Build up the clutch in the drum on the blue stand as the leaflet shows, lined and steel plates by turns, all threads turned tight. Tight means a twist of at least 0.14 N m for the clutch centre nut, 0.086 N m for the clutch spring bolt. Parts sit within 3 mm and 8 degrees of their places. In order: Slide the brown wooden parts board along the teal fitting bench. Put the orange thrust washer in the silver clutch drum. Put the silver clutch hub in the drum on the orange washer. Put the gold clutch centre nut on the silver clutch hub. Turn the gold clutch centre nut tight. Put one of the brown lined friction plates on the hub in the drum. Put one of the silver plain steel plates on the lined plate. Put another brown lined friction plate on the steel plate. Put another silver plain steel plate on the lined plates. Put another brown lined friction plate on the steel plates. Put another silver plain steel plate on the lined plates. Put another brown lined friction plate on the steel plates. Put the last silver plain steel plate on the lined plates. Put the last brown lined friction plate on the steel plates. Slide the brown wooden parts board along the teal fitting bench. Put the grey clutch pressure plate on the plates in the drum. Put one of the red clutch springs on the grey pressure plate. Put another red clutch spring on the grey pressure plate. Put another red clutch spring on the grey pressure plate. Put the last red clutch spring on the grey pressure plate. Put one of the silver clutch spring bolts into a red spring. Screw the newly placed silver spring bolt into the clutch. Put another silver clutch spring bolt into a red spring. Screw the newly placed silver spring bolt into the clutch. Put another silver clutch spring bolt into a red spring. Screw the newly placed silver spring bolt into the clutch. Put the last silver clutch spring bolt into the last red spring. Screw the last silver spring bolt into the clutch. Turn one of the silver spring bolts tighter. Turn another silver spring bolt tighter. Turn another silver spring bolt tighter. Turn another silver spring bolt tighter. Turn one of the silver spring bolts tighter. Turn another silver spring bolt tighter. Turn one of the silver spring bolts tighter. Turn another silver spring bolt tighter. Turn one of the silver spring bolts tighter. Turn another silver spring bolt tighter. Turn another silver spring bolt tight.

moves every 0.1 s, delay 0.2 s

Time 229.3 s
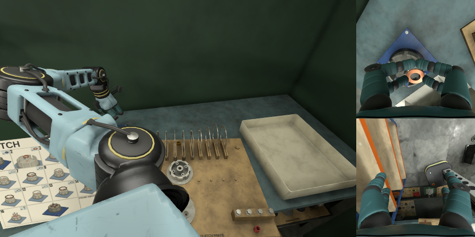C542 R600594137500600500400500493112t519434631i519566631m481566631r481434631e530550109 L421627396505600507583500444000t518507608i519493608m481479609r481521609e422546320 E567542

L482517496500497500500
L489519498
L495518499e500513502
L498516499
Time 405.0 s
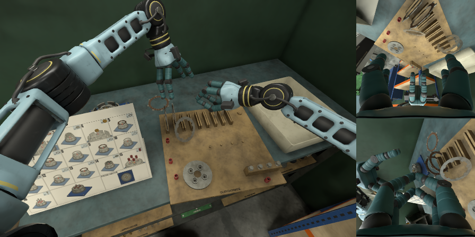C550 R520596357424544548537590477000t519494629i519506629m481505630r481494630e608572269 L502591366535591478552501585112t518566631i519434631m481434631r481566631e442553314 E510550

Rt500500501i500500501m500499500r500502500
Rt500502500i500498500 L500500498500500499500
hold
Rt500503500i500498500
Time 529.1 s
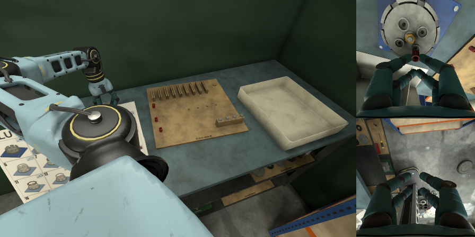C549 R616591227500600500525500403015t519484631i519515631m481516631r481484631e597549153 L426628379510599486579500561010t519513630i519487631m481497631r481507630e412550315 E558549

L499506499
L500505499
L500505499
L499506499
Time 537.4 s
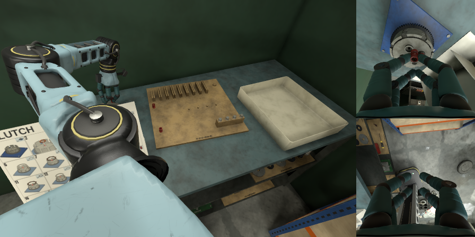C549 R615591227500600500525500403015t519484631i519515631m481516631r481484631e597549153 L420626389477594475573499431010t519510630i519484630m481495630r481506630e422551330 E558549

hold
hold
hold
hold
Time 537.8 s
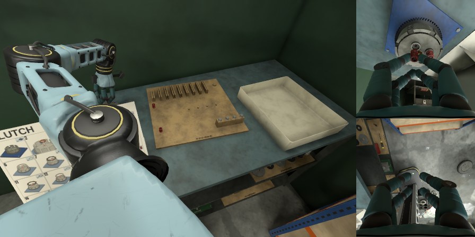C549 R615591226500600500525500403015t519484631i519515631m481516631r481484631e597549153 L417627390476594476571500429010t519510630i519484630m481495630r481506630e422551330 E558549

L501500498501500500500
L503501497502501500500
L502503497
L501505497501500500500
L500506498
L500507499
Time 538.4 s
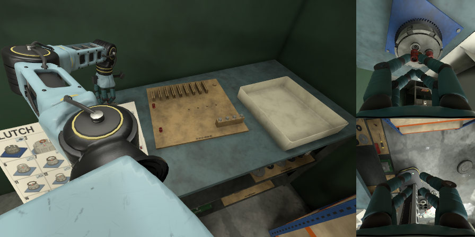C549 R615591226500600500525500403015t519484631i519515631m481516631r481484631e597549153 L417628389475594477570501429010t519510630i519484630m481495630r481506630e422551330 E558549

L500507499
L500507499
L500507498
L500506498e500504501
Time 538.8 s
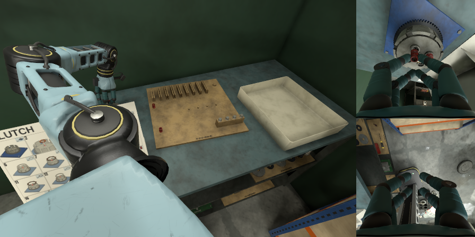C549 R615591227500600500525500403015t519484631i519515631m481516631r481484631e597549153 L418630389476594477570501429010t519510630i519484630m481495630r481506630e422551330 E558549

L500507498
L500506499
L500504499
L500502499
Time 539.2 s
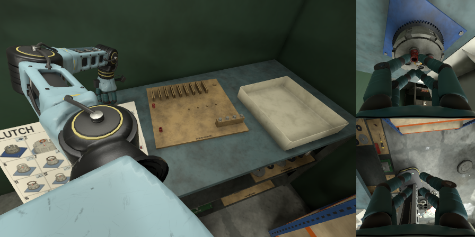C549 R615591226500600500525500403015t519484631i519515631m481516631r481484631e597549153 L418632389475594477570501429010t519510630i519484630m481495630r481506630e423552331 E558549

L500499499
hold
hold
hold
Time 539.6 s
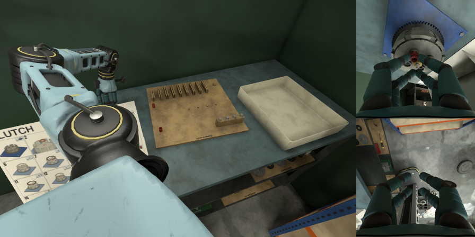C549 R615591227500600500525500403015t519484631i519515631m481516631r481484631e597549154 L418632389476594477570501429009t518510630i519484630m481495630r481506630e423552331 E558549

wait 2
L499499499t500493497i500511496m500510495r500490495
L499498499t500498499i500504499m500503499r500497499
Lt500501500i500499500m500499500r500501500
L500497498t500503500i500497500m500497500r500503500
L502488498t500505500i500495500m500495500r500505500
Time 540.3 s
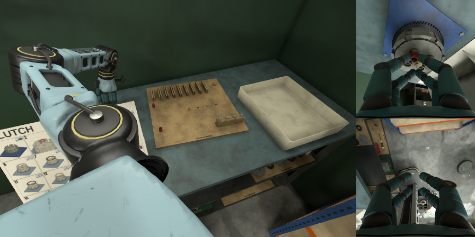C549 R615591227500600500525500403015t519484631i519515631m481516631r481484631e597549153 L418632389476594477570501429011t518511630i519483631m481494630r481507630e423552331 E558549

L507479499500499500500t500510500i500490500m500487500r500512500
L528480503498494500500t500508501i500493501
L551488508496489501500i500499501r500509501
L573500514495485501500i500503500m500495500
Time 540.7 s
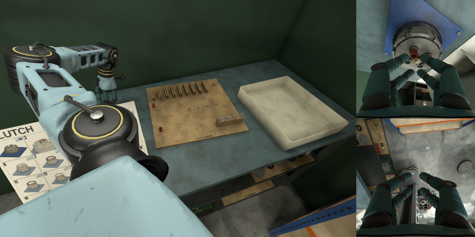C549 R615591227500600500525500403015t519484631i519515631m481516631r481484631e597549153 L420628389476594477571501430027t518519630i519476631m481484631r481516630e422551330 E558549

L585508516494483502500r500503501
L586512508493482502500
L582513494493482503500
L573514471493482503500
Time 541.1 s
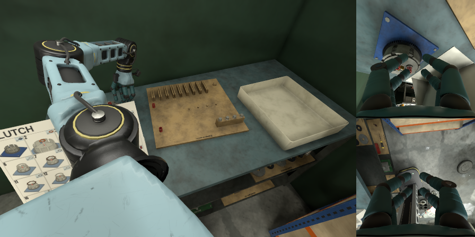C549 R615591227500600500525500403015t519484631i519515631m481516631r481484631e597549153 L443629394479592467582498443027t518521631i519478631m481480631r481520631e436553341 E558549

L566513452493482504500
L558513436493482504500
L551513430493483504500
L542511439494485503500
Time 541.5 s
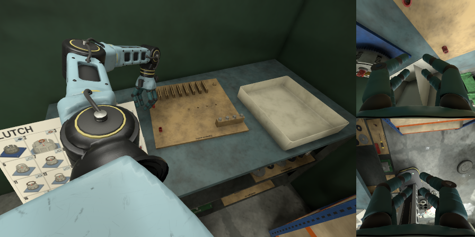C549 R615591226500600500525500403015t519484631i519515631m481516631r481484631e596549153 L465633383482588457592499460026t518521631i519479631m481479631r481521631e441555345 E558549

L533508453495489502500
L521504472496493501500
hold
hold
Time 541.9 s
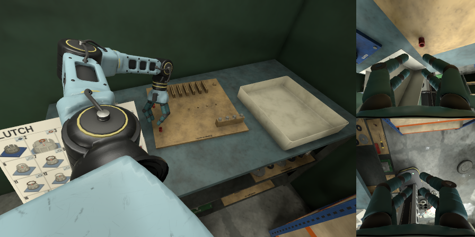C549 R615591226500600500525500403015t519484631i519515631m481516631r481484631e596549153 L477637367485585450596500472026t518521631i519479631m481479631r481521631e439554344 E558549

hold
L500499498
hold
L500501498
L500508499
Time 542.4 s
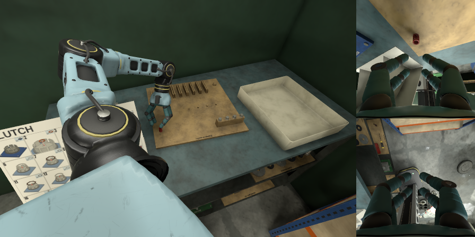C549 R615591226500600500525500403015t519484631i519515631m481516631r481484631e597549153 L478637366486585449596500473026t518521631i519479631m481479631r481521631e439554344 E558549

L500517499
L500522499
L500524499
L500522499
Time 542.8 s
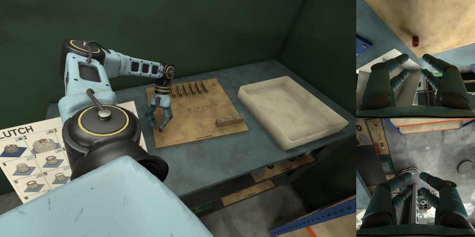C549 R615591226500600500525500403015t519484631i519515631m481516631r481484631e597549153 L478641366486585449596500473026t518521631i519479631m481479631r481521631e441555345 E558549

L500519499
L499513499
hold
L499503499
